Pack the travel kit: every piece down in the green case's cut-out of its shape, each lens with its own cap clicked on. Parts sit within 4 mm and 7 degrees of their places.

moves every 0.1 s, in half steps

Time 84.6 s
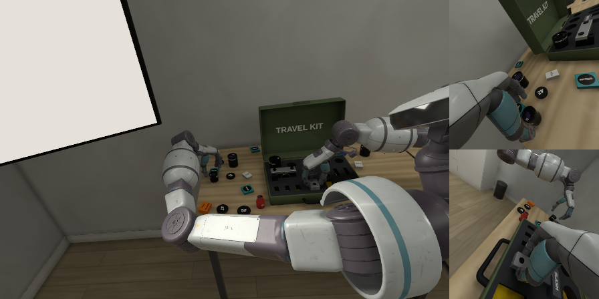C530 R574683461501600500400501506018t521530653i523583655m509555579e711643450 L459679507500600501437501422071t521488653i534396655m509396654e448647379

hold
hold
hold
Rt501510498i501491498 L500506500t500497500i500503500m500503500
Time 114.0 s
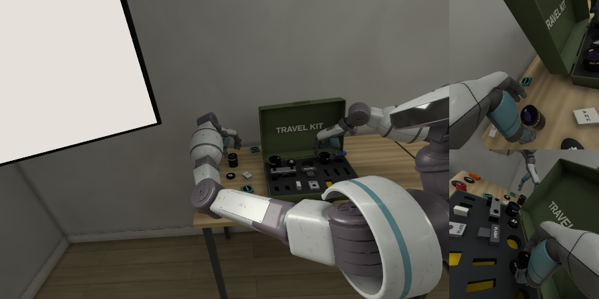C530 R600679504499600499415499553026t521526653i522589655m509555579e724646442 L486674537501600501437501422078t522491653i534393654m509394654e468645410

R500530500
R500520500
R500510500
hold
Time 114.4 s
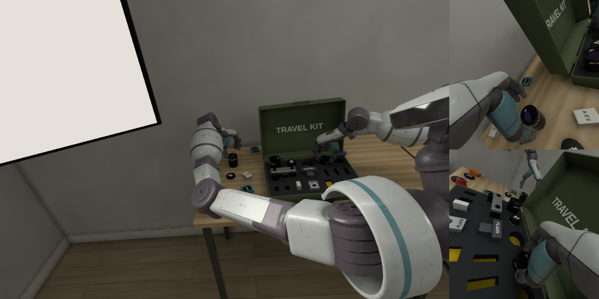C530 R600683504499600499415499553026t521526653i522589655m509555579e724648441 L486674537501600501437501422078t522491653i534393654m509394654e468645410

hold
Rt501512498i501488498 L500508500t500494500i500505500m500503500
R500500500t500501500i500499500 L500516500t500493500i500506500m500505500
Rt500499500i500501500 L500526500t500493500i500506500
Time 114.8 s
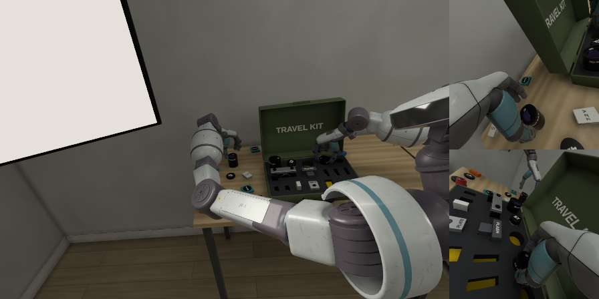C530 R600683504499600499415499553027t521525653i522590655m509555579e724648441 L486675537501600501437501422071t522487653i534397654m509396654e468646410

L500532500t500495500i500506500m500505500e497508493
Rt500499500i500500499 L500530498t500496500i500505500m500505500
Rt500499500i500501500 L500520500t500496500i500505500m500505500
Rt500495500i499504500m500500501 L500512500t500496500i500505500m500505500
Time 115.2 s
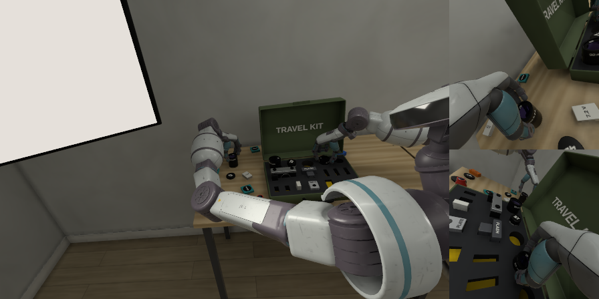C530 R600683504499600499415499553030t521523653i522592654m509555579e724648441 L486681537501600501437501422059t522482653i534403654m509402654e468648409

R500496500t500492500i499508500m500499506 L500506500t500496500i500505500m500505500
R500486498t500494500i500506500m500500507e501486504 Lt500496500i500504500m500505500
R500472498m500500507 Lt500496500i500504500m500505500
R507464497498504502500m500500507 Lt500501500i500500501m500505500
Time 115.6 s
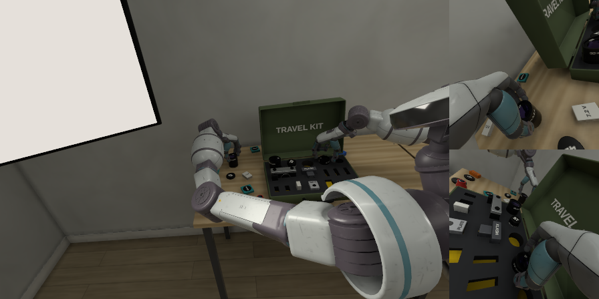C530 R600680504499600499415499553039t521517653i521599655m509555586e724646441 L486682537501600501437501422051t522478653i534408654m509407655e468648409

R515460495495508503500m500499506 Lt500497500i499501500m500501500
R531456490490514506500m500499505 Lt500488498i499505499m500505498
R546452485485522511500 Lt501478496i499510498m500508497
R566450480480532516500 L500492500t501477495i499510498m500510497
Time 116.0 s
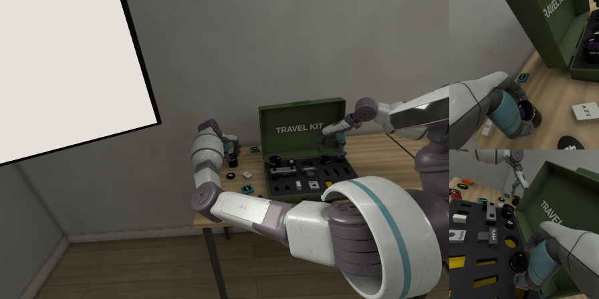C530 R606671501493600493422499563039t521517653i522599655m509554592e730643438 L486682537501600501437501422048t522477653i534409654m509409654e468648409

R580456472477540520500 L502480500t501476495i499512498m500512497
R584468471476540524500e584480426 L502456498
R578484472480536524500 L503436497
R558510480486528517500 L506416489m499512497
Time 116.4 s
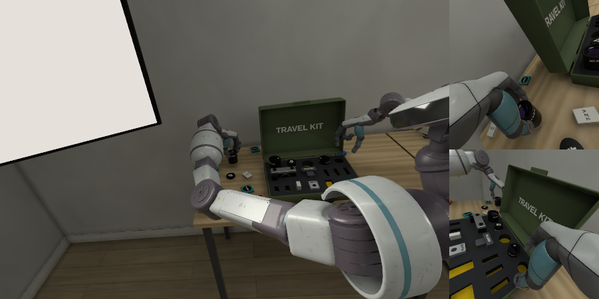C530 R623663495473595482444499583039t521517653i522599655m509554592e747639423 L486674537501600501437501422047t522476653i534410654m509409654e468645410

R533532489492516510500 L515408477
R513532497 L531414453500502500500
R502524498498502500500 L550428429500504500500e460490457
R498514498 L561452409498504500500e455498443
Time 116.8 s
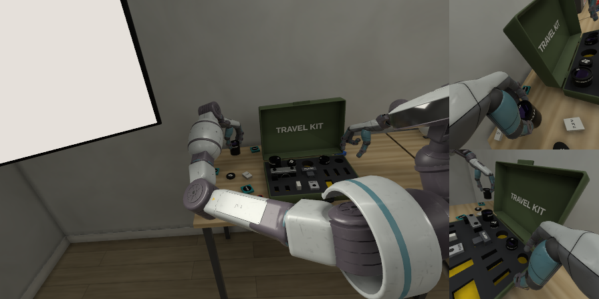C530 R627669494467592481450500587039t521517653i522599655m509554592e752641417 L493656527500600502436501423047t521476653i534410654m509409654e461641404

R500506498500500500500 L569470400498504498500e456506437
L575486400498504498500
L579496402498506498500
R500500502 L589500413498506498500
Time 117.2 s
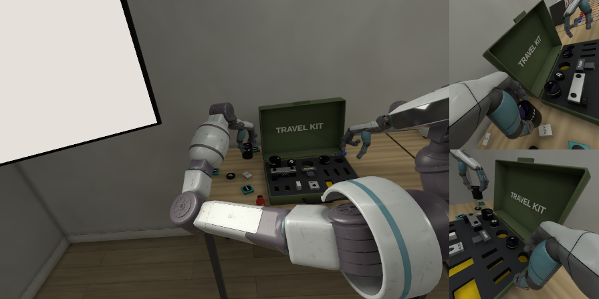C530 R627670493467592481450500587039t521517653i522599655m509554592e752641416 L508652505499600502434501425047t521476653i534410654m509409654e453643391

L598500427498506498500
L610500448497506497500
L617500468497506497500e520508531
L615500490498506500500
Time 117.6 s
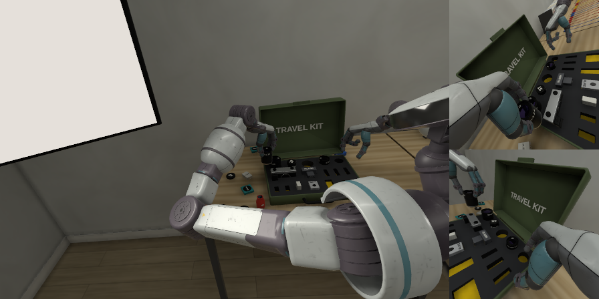C530 R627670493467592481450500587039t521517653i522599655m509554592e752641417 L531652493500600501431501428047t521476653i534410654m509409654e454645391

L609500505
L610500520498504498500
L612502531500506498500
L615506535e567508576
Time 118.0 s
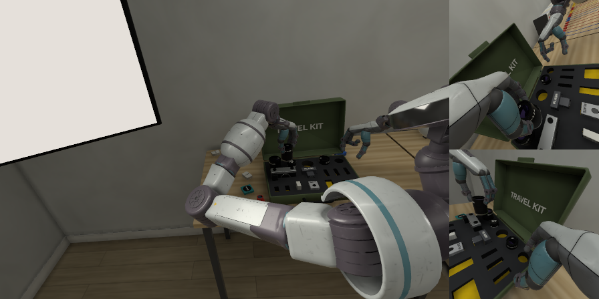C530 R627670493467592481450500587039t521517653i522599655m509554592e751641417 L555653497500600501429501430047t521476653i534410654m509409654e465648406

L613512537500504500500e569506570
L598524531500504500500e562512554
L576534525502504498500e549518537
L548544515
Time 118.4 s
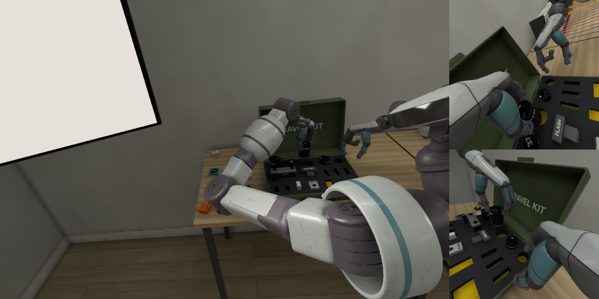C530 R627670494467592481450500587039t521517653i522599655m509554592e752641417 L577658503500600500427500432047t521476653i534410654m509409654e479650419

L523548507
L508538502
L502528498
L500514500500500500500
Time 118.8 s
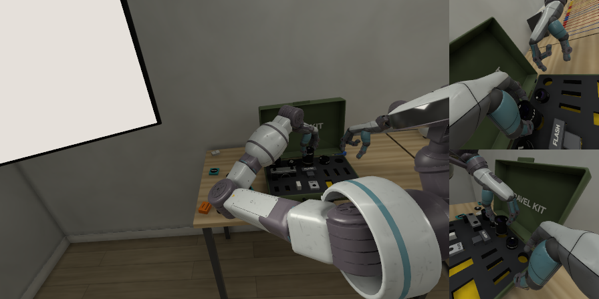C530 R627670493467592481450500587039t521517653i522599655m509554592e751641417 L580666504501600501426501432047t521476653i534410654m509409654e481655418

L498506500
hold
hold
hold
hold
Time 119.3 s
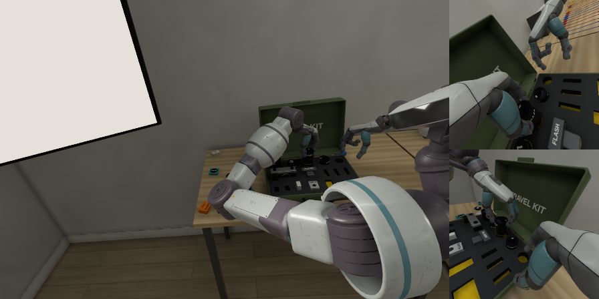C530 R627670493467592481450500587039t521517653i522599655m509554592e752641417 L580667504500600501426501432047t521476653i534410654m509409654e481655418

L500504500502500498500
L500510502503500497500
L498514502
L498514500
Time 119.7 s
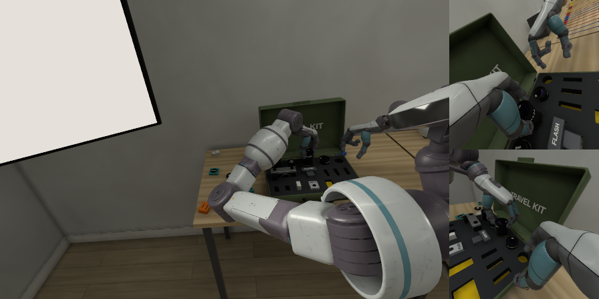C530 R627670493467592481450500587039t521517653i522599655m509554592e752641417 L580670505502600502426503432047t521476653i534410654m509409654e480657417

L500520500
L500528500
L500532500
L500530500t503477496
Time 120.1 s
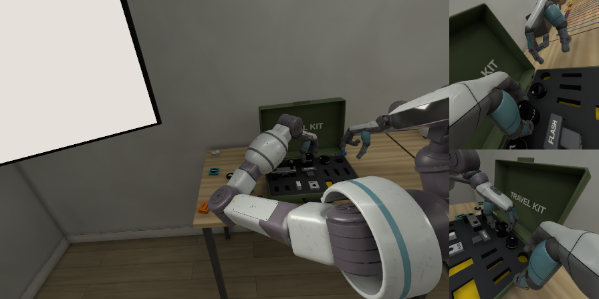C530 R627670493467592481450500587039t521517653i522599655m509554592e752641417 L580676505502600502427503432047t521476653i534410654m509409654e480660415

L500520500
L500510498
hold
hold
hold
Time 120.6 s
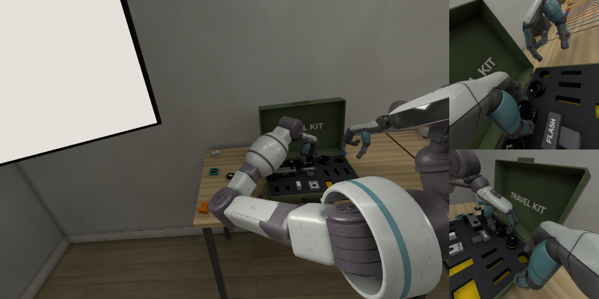C530 R627670493467592481450500587039t521517653i522599655m509554592e752641417 L580678505502600502427503432046t523476653i534410655m509409654e480661414

R504486501t500502500i500498500
R511474505t500505500i500495500
R534472514 Lt501477495
R560480525t500505500i500496500
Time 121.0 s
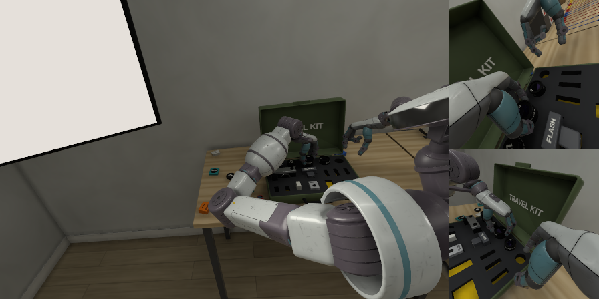C530 R630666495467592481450500587034t521520653i522595655m509554592e753639416 L580678505502600502427503432046t523476653i534410655m509409654e480661414

R584488537t500505500i500495500e530474468 L500500500
R599494544t500499500i500499500
R603496551t500502500i500497500
R592498557t500499500i500501500
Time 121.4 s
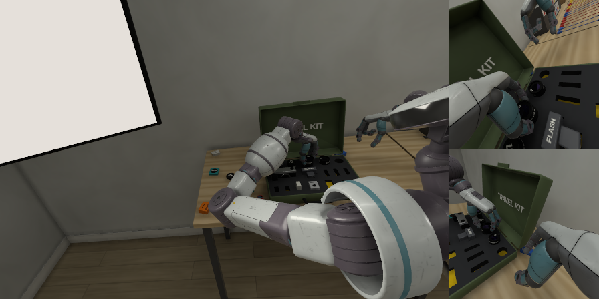C530 R651664504467592481450500587030t521522653i522592655m509554592e758635409 L580678505502600502427503432046t523476653i534410655m509409654e480661414

R555500575i500501500
R511502588
R464504580e446516570
R435504562 Lt500477495
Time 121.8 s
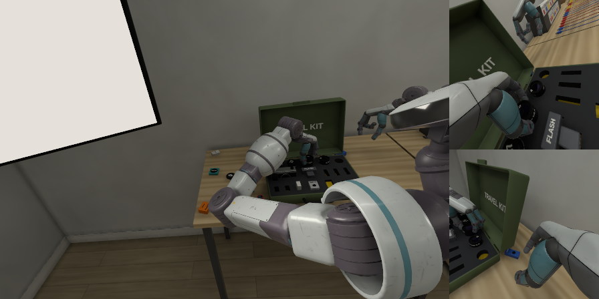C530 R655664521466592480450501587030t521523653i522593655m509554592e751638418 L580678505502600502427503432046t523476653i534410655m509409654e480661414

R431506544502502498500
R442514532
R451524528
R458536526
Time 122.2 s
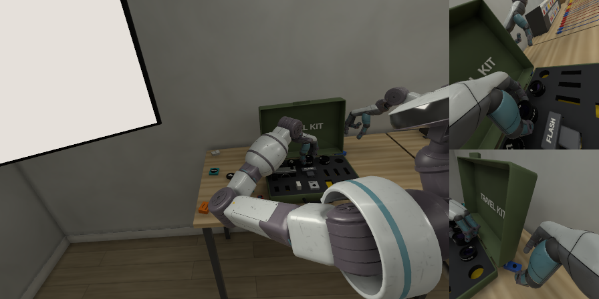C530 R643667529467592481451500587030t521523653i522593655m509554592e742641428 L580678505502600502427503432046t522476653i534410655m509409654e480661414

R465556521
R474572515
R486572507e490524500
R495560503e499516494
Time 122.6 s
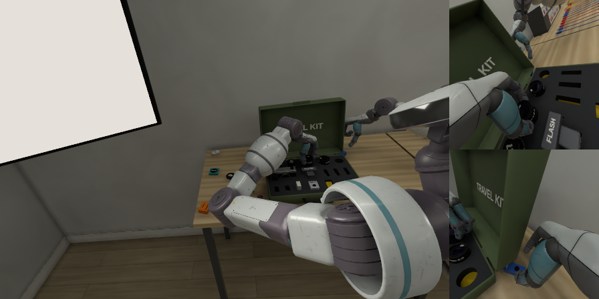C530 R637681533467592481451501587030t521523653i522593655m509554592e737647431 L580678505502600502427503432046t522476653i534410655m509409654e480661414

R498542500
R498528498
R500512500
R500508500
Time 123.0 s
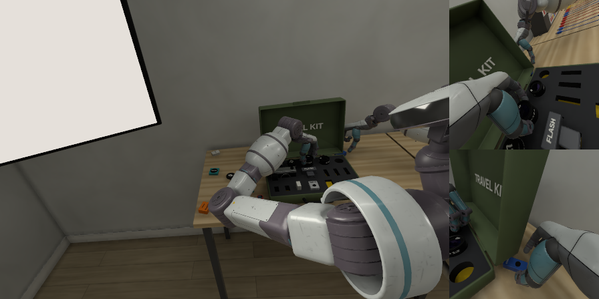C530 R637688533467592481451500587030t521523653i522593655m509554592e737649430 L580678505502600502427503432046t522476653i534410655m509409654e480661414

hold
hold
hold
R498506500t500504500i500497500 Lt500488498i499506499m500506498
R494512499t500505500i500495500 Lt500501500i500501500m500501500
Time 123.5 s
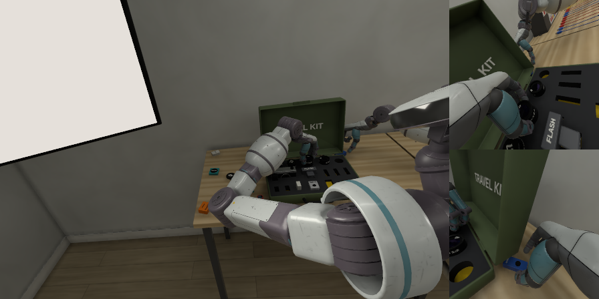C530 R637689533467593481451500587030t521523653i522593655m509554592e737650430 L580678505502600502427503432047t522476653i534410655m509409654e480661414

R491522496t500505500 Li500499500m500499500
R491526496500498500500t500504500i501495500 L500498500
R493524496t500504500i501495500 Lt500499500i500499500m500499500
R495516497t500504500i501495500 Lt500501500i500499500m500499500
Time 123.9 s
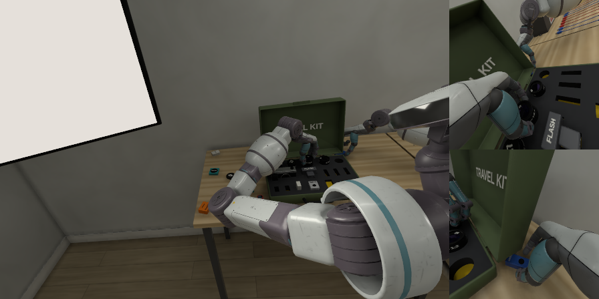C530 R635694532467592481450500587021t521529653i523586655m509554592e736652430 L580678505502600502427503432051t522478653i534408655m509407655e480661414

R497510497t500504500i500495500 L500500500t500504500i500495500m500495500
R498506498t500504500i500495500 L500498500t500508500i500490500m500491500
Rt500504500i500495500 L500484500t500510500i500488500m500488500
Rt500505500i501495500 L498470498t500509500i500490500m500490500
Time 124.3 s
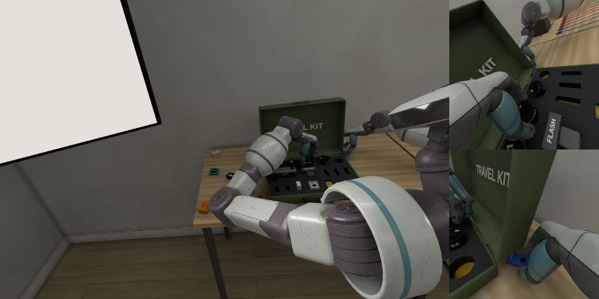C530 R634696531467592481450500587014t522533653i523581655m509554592e736653429 L580677505502600502427503432066t522485653i534399655m509399655e480661415

Rt500505500i501495500 L490458490500498500500
R500498500t500503499i500497499 L476456478
R500492500t500509497i501491497m500500497 L457462462500494500500e455478470
R502484498t501515495i502485495m500499496 L441474444500492500500
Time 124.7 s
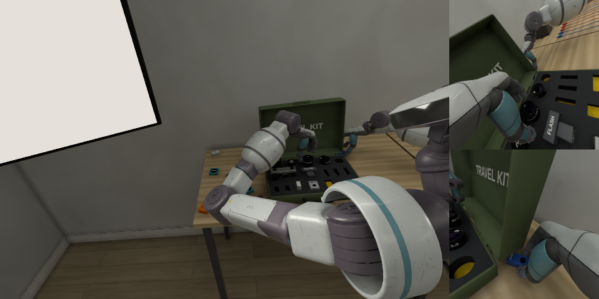C530 R634695532467592481450500587011t521534653i523579655m509554592e736653429 L575668500502600502428503430077t522490653i534393655m509393655e475657412

R508476493t502516496 L427486433500492500500
R515474487500498500500t502516496i502485495m500500496 L419496429498490500500
R522480484m500500496 L411498431498490500500
R527488481498496500500m500500496 L404500434498490500500
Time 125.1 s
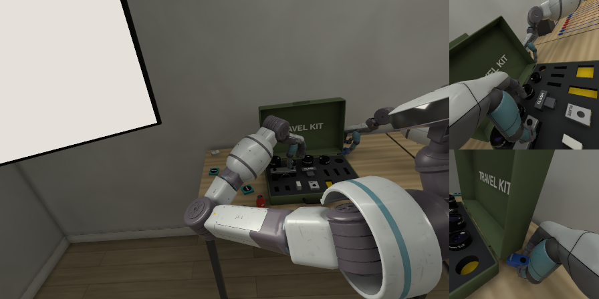C530 R637690529467593481449500586010t521535653i523578654m509554587e739650427 L557666485502600503433503426077t522490653i534393655m509393655e460655394

R533494479498494500500m500500496 L399502439498488500500
R538496474500494500500 L397502447498488500500e433464393
R550500466500494500500i502485496m500500496e541484464 L396500453500488500500e440456391
R558502459500494500500 L395498455500490500500e448452392
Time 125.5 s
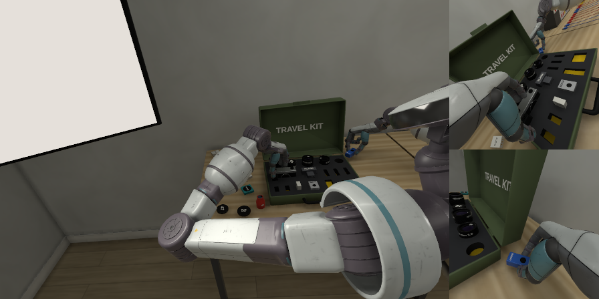C530 R646689523468593479446500584010t521535653i523578654m509554582e745648421 L535666473502600503440504420077t522490653i534393655m509393655e445647371

R560506458500492500500 L390500458498490500500e454446392
R558512461500492500500m500501498 L388502461498488500500
R545514473498494502500 L385502463500488500500
R531518482498496502500 L386500461500488500500
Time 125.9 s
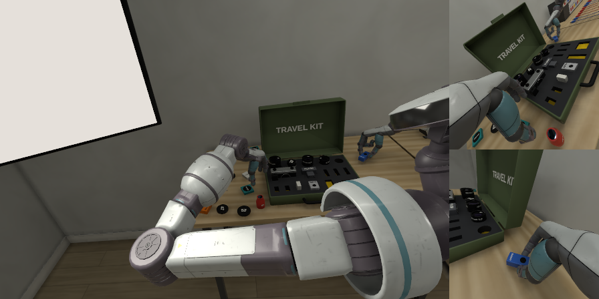C530 R658692515469593478442500581010t521535653i523578655m509554579e754645412 L511667464502600504447504415077t522490653i534393655m509393655e436634346

R517520489m500502499 L384502460500488502500
R508520493 L386506461500488502500
R502514498 L388516461500488500500
R500508500 L392530462500490500500
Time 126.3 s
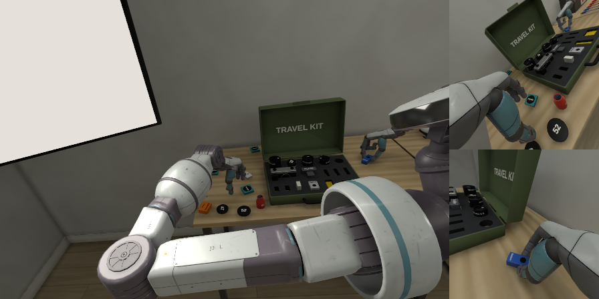C530 R661695513469592478441500581011t521535653i523578655m509556578e755646409 L486668456502600504455504411077t522490653i534393655m509393655e433614325

L409550468498490500500
L431566477498492500500
L462570488500496502500
L485564495
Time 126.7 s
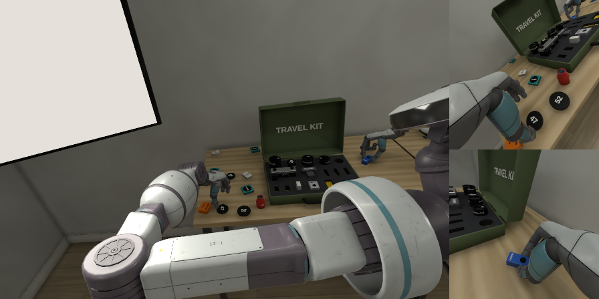C530 R660696513469592478441500581011t521535653i523578655m509556578e755646409 L471681451502600503460504409077t522490653i534393655m509393655e434605318

L498548498
L500530500
L502514500
L502506500
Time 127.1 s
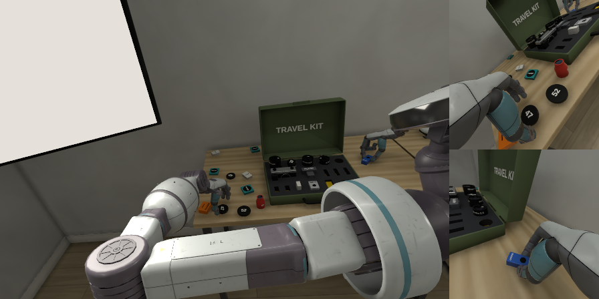C530 R660696513469592477441500581011t521535653i523578655m509556578e755646410 L470688450501600504460504409077t522490653i534393655m509393655e434607319

L500502500
hold
hold
Rt503512498i502488497
R500498500t501504499i501496499
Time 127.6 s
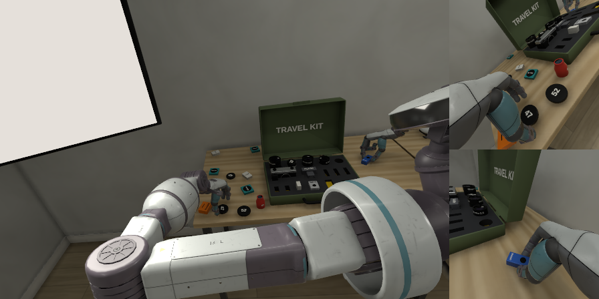C530 R660696513469592477441500581011t522535653i523578655m509556578e755646410 L470689450501600503460504409077t522490653i534393655m509393655e434607319

Rt500499500i500501500
hold
Rt500499500i500501500
R500498500
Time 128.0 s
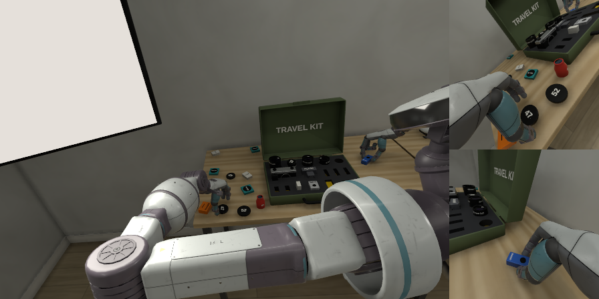C530 R660695513469592477441500581014t521533653i523580655m509556578e755646410 L470689450501600504460504409077t522490653i534393655m509393655e434607319

R500488500500500498500t500497500i500503500
R498478498503500495500t500493500i499508500m500499504
R495474497508500490500t500490500i498511500m500498509
R491476494514500483500t500491500i498510500m500498509
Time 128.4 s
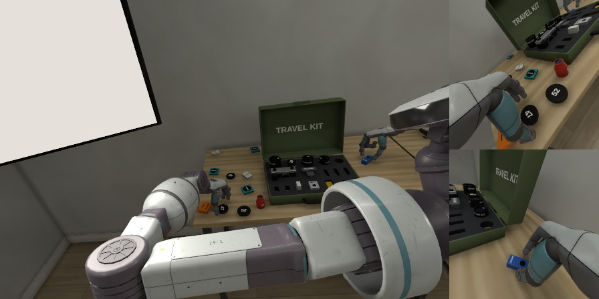C530 R660691513474595482441500581025t521526653i522589655m509554584e755644410 L470689450501600503460504409077t522490653i534393655m509393655e434607319

R488480491518500475500t500495500m499499509
R488486489519500471500m499500506
R490490492518500475500e501484504
R491494494516500481500m500501502e501484504
